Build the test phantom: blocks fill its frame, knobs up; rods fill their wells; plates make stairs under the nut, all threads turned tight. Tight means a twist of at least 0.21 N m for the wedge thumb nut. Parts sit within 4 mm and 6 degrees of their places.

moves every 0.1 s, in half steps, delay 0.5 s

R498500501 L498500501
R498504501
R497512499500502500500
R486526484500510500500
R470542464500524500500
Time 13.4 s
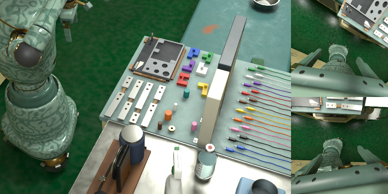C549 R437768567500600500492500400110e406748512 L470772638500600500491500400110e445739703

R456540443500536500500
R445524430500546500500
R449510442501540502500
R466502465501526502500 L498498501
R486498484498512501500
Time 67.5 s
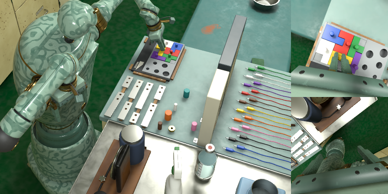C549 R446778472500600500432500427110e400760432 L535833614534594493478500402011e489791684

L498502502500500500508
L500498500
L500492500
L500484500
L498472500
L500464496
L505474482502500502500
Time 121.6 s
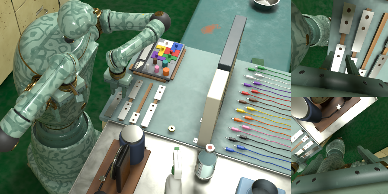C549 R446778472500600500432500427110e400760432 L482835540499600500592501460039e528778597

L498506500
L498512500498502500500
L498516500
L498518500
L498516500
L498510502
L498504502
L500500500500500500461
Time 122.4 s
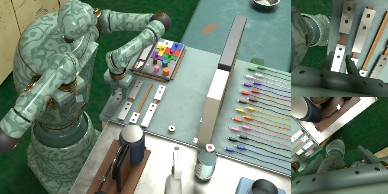C549 R446778472500600500432500427110e400760432 L482837540499600499591500460039e528780597

hold
hold
hold
hold
L498490502
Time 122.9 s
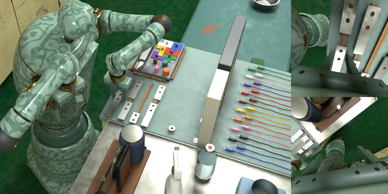C549 R446778472500600500432500427110e400760432 L482840540499600499591500460039e528782597

L498478502
L500454500
L500432500
L498426502
L500434502
L506456506
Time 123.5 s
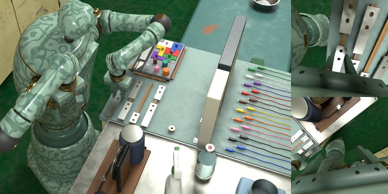C549 R446778472500600500432500427110e400760432 L482837540499600499591500459029e528780597

L515480517
L537494541
L559498564
L576500586500498500500
L581498598
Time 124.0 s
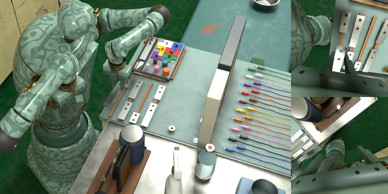C549 R446778472500600500432500427110e400760432 L483821540500600499591500459029e526770599

L579498606502498500500
L570498607
L562500611502498498500
L554500616
L541498621502498500500
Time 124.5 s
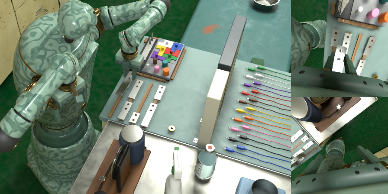C549 R446778472500600500432500427110e400761432 L499820559499600498592500460029e527771627

L531498625
L523498628502498498500
L514498631502498498500
L507498625502498500500
L504500613502498500500
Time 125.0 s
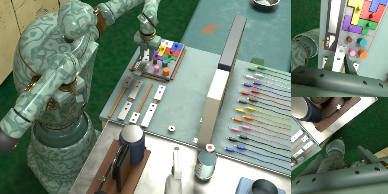C549 R446778472500600500432500427110e400761432 L516820589499600499592500462029e513776662

L502504580502498500500
L500508550
L500512524
L501514508
hold
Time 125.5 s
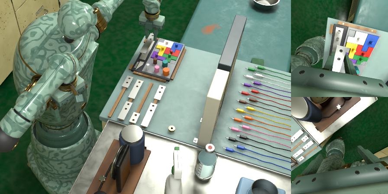C549 R446778472500600500432500427110e400761432 L520820623500600499593499463029e488789684

hold
hold
hold
hold
hold
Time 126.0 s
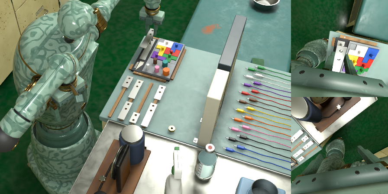C549 R446778472500600500432500427110e400760432 L520823630500600500593500464029e483793687

hold
L498502502500498500500
L498504502
L498506500500498498500
L500508500
L500512500
L498516500
L498518500
L500518500
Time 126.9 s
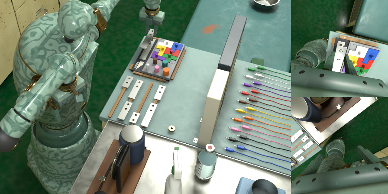C549 R446778472500600500432500427110e400760432 L520824630501600500594499465029e482794687

L500516500
L498512500
L498506500
hold
hold
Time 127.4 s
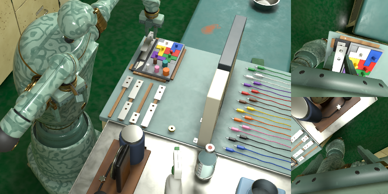C549 R446778472500600500432500427110e400760432 L520828630501600500594499465029e481795688

L500506502
L500512502
L500522500
L498528500
L498524500
L500516500
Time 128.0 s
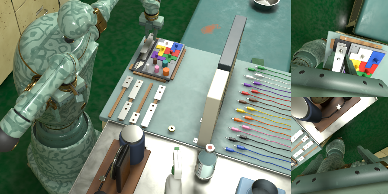C549 R446778472500600500432500427110e400760432 L520830630501600500594499465029e480795688

hold
L500502500500500500510
L500500500500500500506
hold
hold
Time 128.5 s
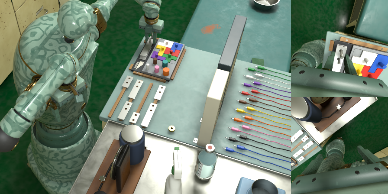C549 R446778472500600500432500427110e400760432 L520837630501600500594499465029e479796689

hold
hold
L498498500
L498490500
L498480500
L500462494
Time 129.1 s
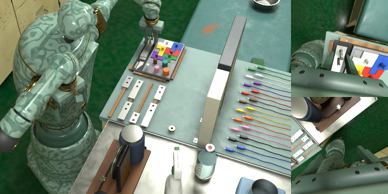C549 R446778472500600500432500427110e400760432 L520837630501600500594499465035e479796689

L501450480500500500504
L504460450
L506478422
L507492398e590446446
Re500498500 L507498382e598440427
L505500374e597444409
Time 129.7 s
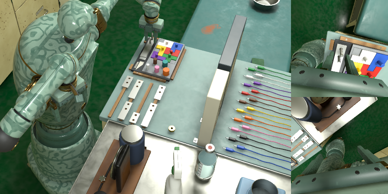C549 R446778472500600500432500427110e400760432 L520831629501600500594499465035e482794687

L505500374
L505500374
L501500374
L499500372
L497500371
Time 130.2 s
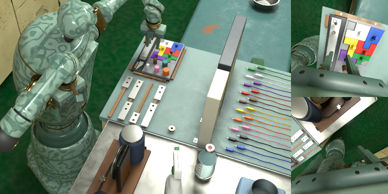C549 R446778472500600500432500427110e400760432 L522827604501600500594500465039e506780671

L495500373
L493500373498502500500
L491500371
L489500373498500500500
L490504389
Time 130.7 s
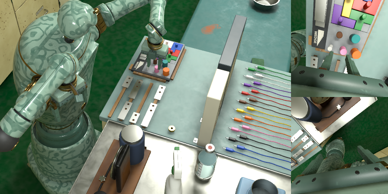C549 R446778472500600500432500427110e400760432 L522827569500600500594500465039e525774638

L491510407
L494524439
L498536470
L501534490
L500522496
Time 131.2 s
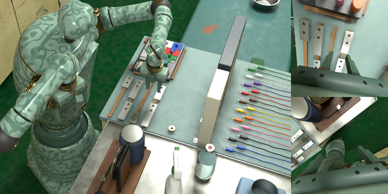C549 R446778472500600500432500427110e400760432 L520827535499600501593501464039e528772605

L500510500
hold
hold
hold
hold
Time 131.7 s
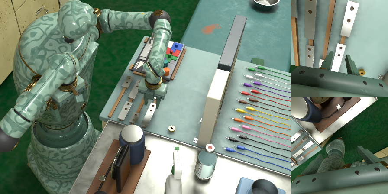C549 R446778472500600500432500427110e400760432 L519834524499600500593500464039e527777596

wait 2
L500504500
L498512500
L498516500500500502500
L498516502
L500514502
L500510500
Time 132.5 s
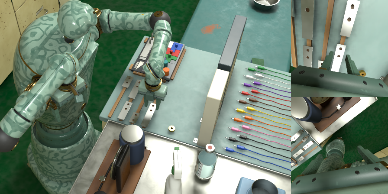C549 R446778472500600500432500427110e400760432 L519836524500600499593500464039e527777596

L500504500
L500500500500500500461
hold
hold
L498498502
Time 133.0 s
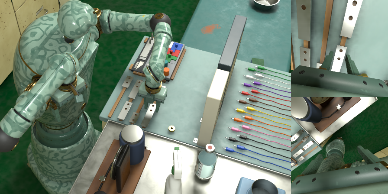C549 R446778472500600500432500427110e400760432 L519840524499600499593501464039e528780596

hold
L500490500
L500478500
L498456502
L498434502
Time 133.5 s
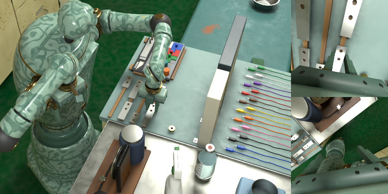C549 R446778472500600500432500427110e400760432 L519840524499600500593501464029e528780596

L498426500
L498432502
L499454508
L501476518
L501490544
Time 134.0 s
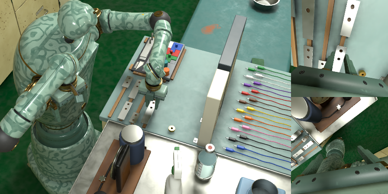C549 R446778472500600500432500427110e400760432 L519831524499600499593501465029e527774597

L501496572
L499500598
L500500616
L501498624
L501500626502500500500
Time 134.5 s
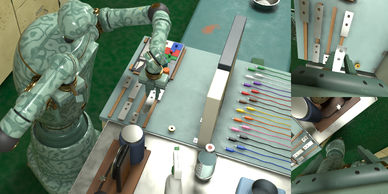C549 R446778472500600500432500427110e400761432 L519820529499600499593501464029e526768602

L499500626
L499498626
L499500624
L499500624
L499498626
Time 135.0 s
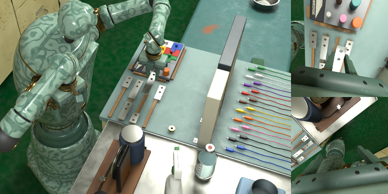C549 R446778472500600500432500427110e400761432 L519820559499600499593500464029e525769632

L499498626
L499500626
L499500622
L500500614
L499500602
